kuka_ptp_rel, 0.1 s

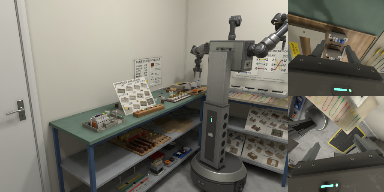R joints -30 146 61 116 -77 47 100, 419 -260 530, 0 0 -100, 90 -44 0, 110. L joints 83 63 -108 49 -69 13 -90, 468 691 136, 0 0 -100, 19 -98 0, 65. Torso joints 902. Base. Camera -1878 -1124 635, 60 76 -25, 78 -62 -1

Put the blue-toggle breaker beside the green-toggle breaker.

R: PTP_REL {A1 -0.03, A2 0.03, A3 -0.03, A4 -0.07, A5 0.00, A6 -0.01, A7 -0.05}
L: PTP_REL {A1 -1.15, A2 -0.80, A3 0.02, A4 -0.94, A5 0.95, A6 0.43, A7 0.17}
